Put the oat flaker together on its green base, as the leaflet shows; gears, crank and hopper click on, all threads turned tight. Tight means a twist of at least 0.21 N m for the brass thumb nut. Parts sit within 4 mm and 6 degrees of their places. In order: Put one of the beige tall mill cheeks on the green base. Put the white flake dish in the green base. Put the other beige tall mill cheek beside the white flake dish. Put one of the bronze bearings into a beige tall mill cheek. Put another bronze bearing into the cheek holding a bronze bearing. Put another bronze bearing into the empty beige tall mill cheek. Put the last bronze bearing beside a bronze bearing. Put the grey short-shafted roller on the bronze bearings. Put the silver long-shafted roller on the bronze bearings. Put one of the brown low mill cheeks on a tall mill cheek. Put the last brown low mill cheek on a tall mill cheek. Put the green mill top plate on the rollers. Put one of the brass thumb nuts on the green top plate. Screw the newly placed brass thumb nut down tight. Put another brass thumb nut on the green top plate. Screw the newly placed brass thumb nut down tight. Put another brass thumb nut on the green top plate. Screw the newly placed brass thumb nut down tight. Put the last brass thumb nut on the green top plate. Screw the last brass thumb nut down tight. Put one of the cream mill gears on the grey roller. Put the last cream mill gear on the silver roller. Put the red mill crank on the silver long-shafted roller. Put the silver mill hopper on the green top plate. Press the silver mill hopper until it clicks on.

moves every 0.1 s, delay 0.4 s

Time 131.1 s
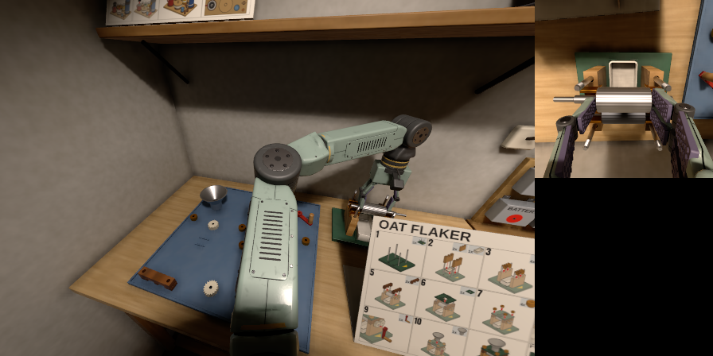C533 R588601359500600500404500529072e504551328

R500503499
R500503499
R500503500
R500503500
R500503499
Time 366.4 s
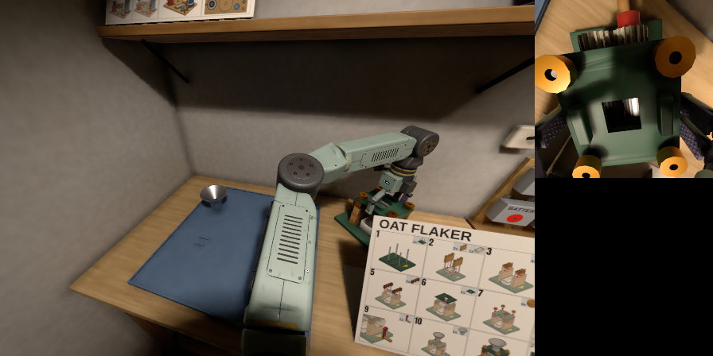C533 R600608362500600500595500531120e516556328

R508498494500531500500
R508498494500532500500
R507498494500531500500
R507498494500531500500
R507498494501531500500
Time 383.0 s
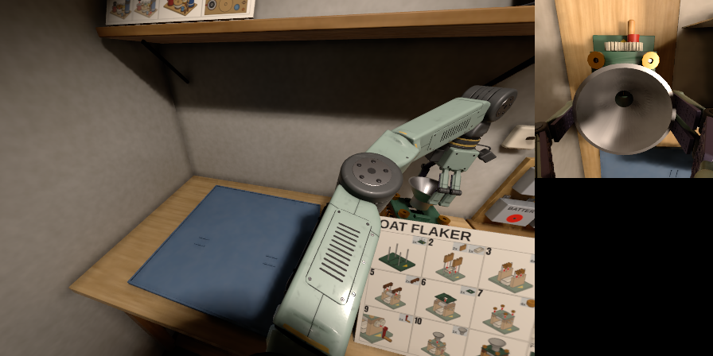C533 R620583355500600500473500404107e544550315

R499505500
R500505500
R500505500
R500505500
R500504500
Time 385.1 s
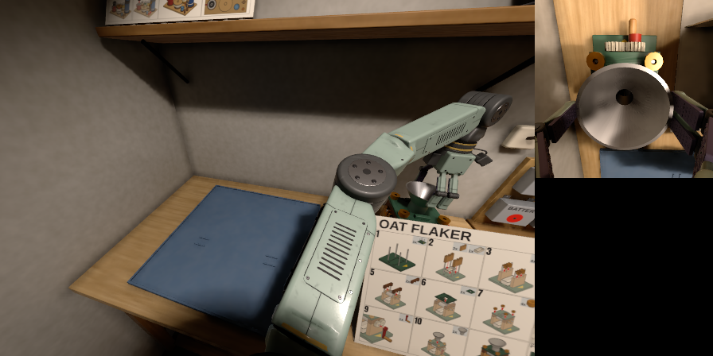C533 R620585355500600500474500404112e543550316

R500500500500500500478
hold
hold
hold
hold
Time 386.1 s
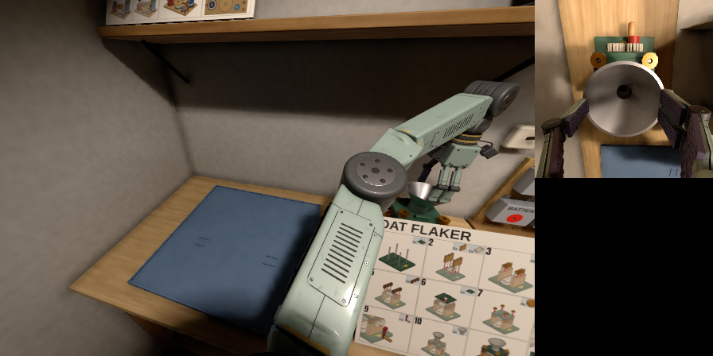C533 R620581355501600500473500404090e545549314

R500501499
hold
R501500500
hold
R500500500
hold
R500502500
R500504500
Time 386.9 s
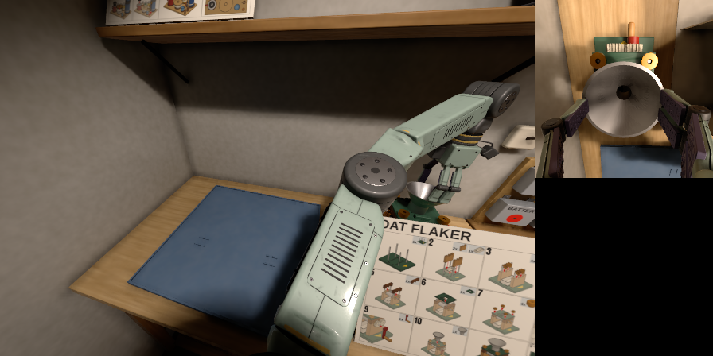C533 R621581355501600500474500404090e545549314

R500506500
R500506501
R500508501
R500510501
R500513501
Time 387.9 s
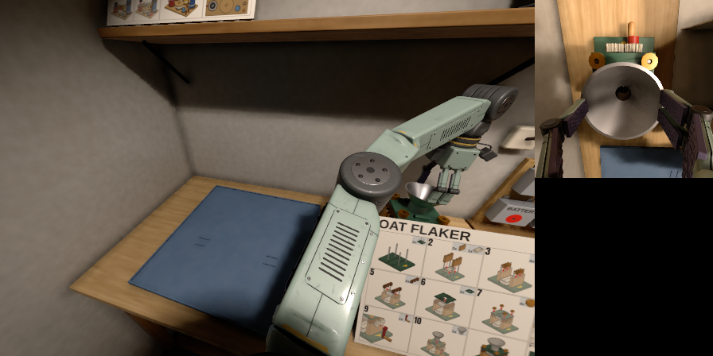C533 R621582355501600501474501404092e544549315

R500524503
R501502502499500501500
hold
hold
hold
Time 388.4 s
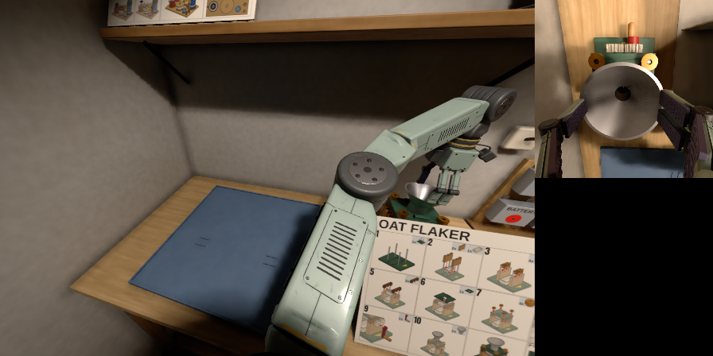C533 R621582355502600501474502404094e543550316

R500504501
hold
R499500501
R499491501
R496482497500500501503
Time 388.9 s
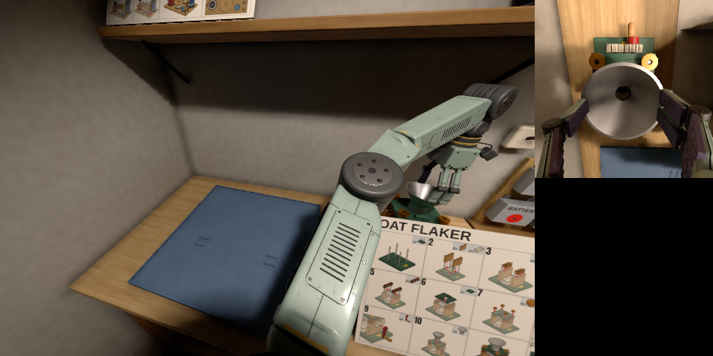C533 R621582355501600500474500404090e544549315

R490481487
R481486478500500500509
R469490473
R460491471500500500512
R454492473
R451492479499500501512
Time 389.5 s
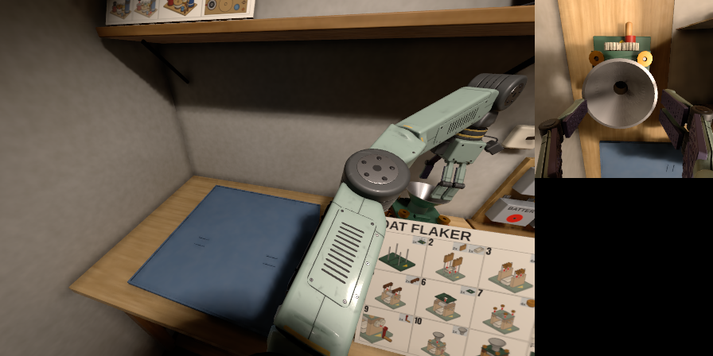C533 R619576352500600500474500404093e543546314

R449494488498500501500
R447495498498500501509
R448496509
R450498519
R454500528
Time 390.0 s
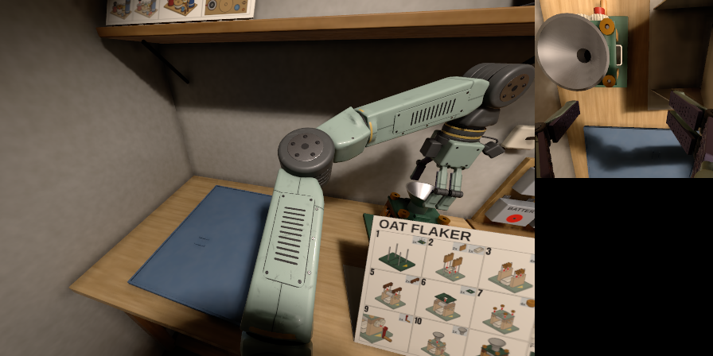C533 R599572339500600502473502404111e515540322

R459501534
R465503537
R474505533
R483507526
R491507516
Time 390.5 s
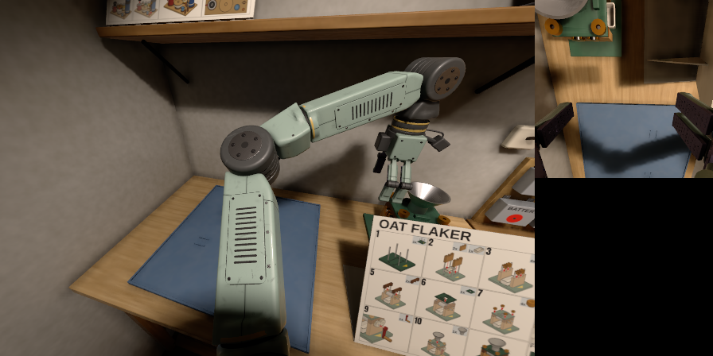C533 R572570345500600500473500404120e491540323

R496504507
hold
hold
hold
hold
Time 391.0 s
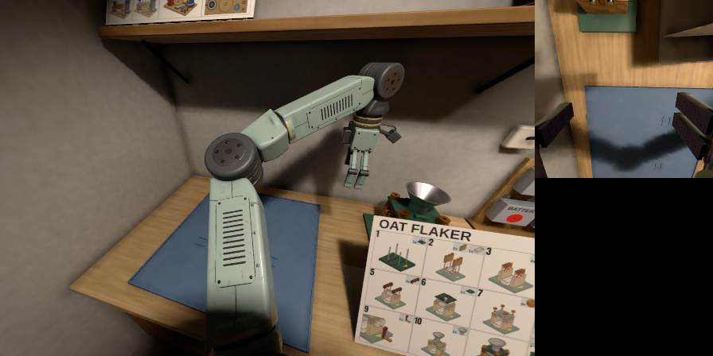C533 R560572360500600499473499404120e484544323

hold
hold
hold
hold
hold
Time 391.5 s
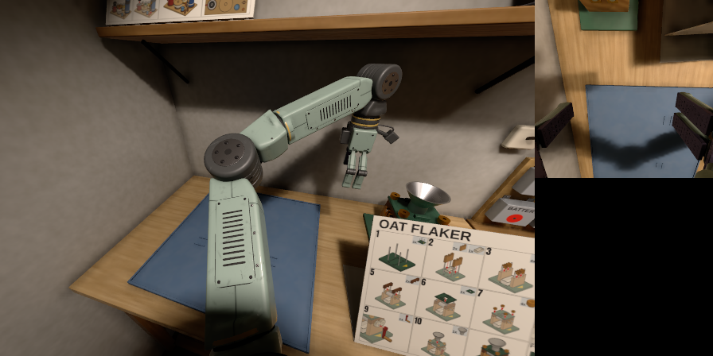C533 R560573360499600500473500404120e484544323

hold
hold
hold
hold
hold
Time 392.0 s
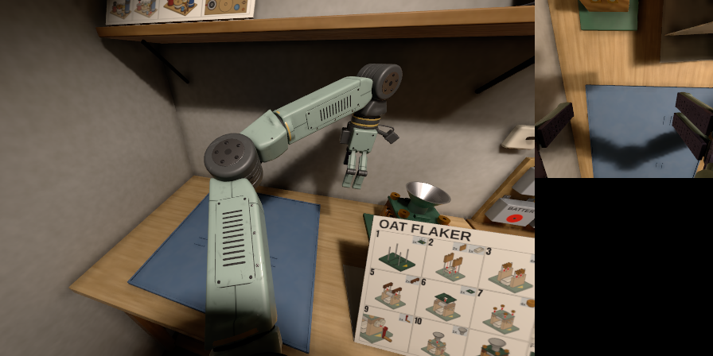C533 R560573360499600500473500404120e484544323

done
